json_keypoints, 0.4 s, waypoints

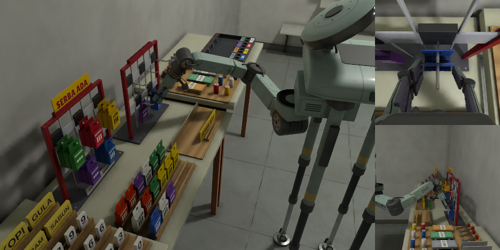R 809 -163 885, 50 -6 -87, -12 -99 0, 61. Base. Camera 368 1159 1729, 18 -79 -59, -97 -23 0
{"arm": {"points": [749.7, -155.7, 989.3, 814.2, -123.1, 885.3, 804.3, -203.2, 885.4]}, "base": [0.0, 0.0, 0.000]}

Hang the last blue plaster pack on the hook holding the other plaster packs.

{"arm": {"points": [706.6, -137.2, 1001.6, 771.0, -104.6, 897.6, 761.1, -184.7, 897.7]}}
